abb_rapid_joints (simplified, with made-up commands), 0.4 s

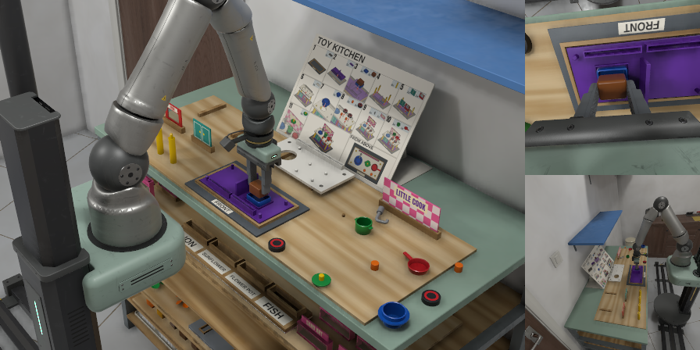R joints 7 28 11 131 -15 22 17, 414 23 74, 0 0 -100, 0 100 0, 40. Torso joints 549. Base. Camera -540 -1154 1094, 53 65 -55, 77 -64 0
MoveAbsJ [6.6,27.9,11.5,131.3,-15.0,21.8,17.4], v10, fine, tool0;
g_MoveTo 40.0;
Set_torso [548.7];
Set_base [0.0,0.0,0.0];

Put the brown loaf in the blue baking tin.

MoveAbsJ [5.4,30.3,10.0,131.3,-16.0,19.4,18.3], v50, fine, tool0;
g_MoveTo 30.0;
Set_base [0.0,0.1,0.0];
